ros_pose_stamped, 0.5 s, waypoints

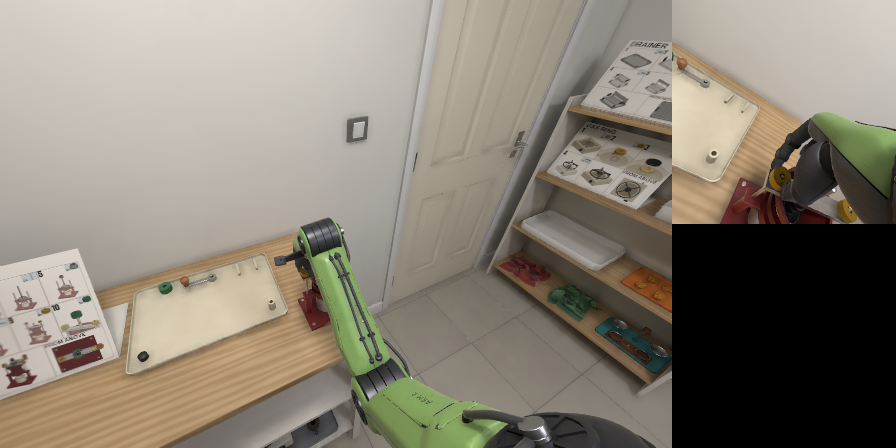R 608 -198 1048, 2 -1 -100, 99 -13 2, 1, tips 3 35 124, 26 58 125, 7 45 69, -10 42 62. Base. Camera 128 -40 1581, 71 -36 -61, -46 -89 0
pose: {position: {x: 0.6078, y: -0.1982, z: 1.0478}, orientation: {x: 0.753, y: 0.658, z: 0.005, w: 0.009}}
gripper: {position: 0.0013}
thumb: {thumb_x: 0.0030, thumb_y: 0.0353, thumb_z: 0.1237}
index: {index_x: 0.0262, index_y: 0.0584, index_z: 0.1253}
middle: {middle_x: 0.0069, middle_y: 0.0447, middle_z: 0.0695}
ring: {ring_x: -0.0100, ring_y: 0.0417, ring_z: 0.0620}
base: {forward: 0.0000, left: 0.0000, turn_left: 0.000}

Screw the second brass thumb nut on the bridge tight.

pose: {position: {x: 0.6073, y: -0.1986, z: 1.0480}, orientation: {x: 0.754, y: 0.657, z: 0.004, w: 0.009}}
gripper: {position: 0.0000}
thumb: {thumb_x: 0.0193, thumb_y: 0.0487, thumb_z: 0.1183}
index: {index_x: 0.0187, index_y: 0.0451, index_z: 0.1192}
middle: {middle_x: 0.0069, middle_y: 0.0446, middle_z: 0.0688}
ring: {ring_x: -0.0100, ring_y: 0.0417, ring_z: 0.0616}
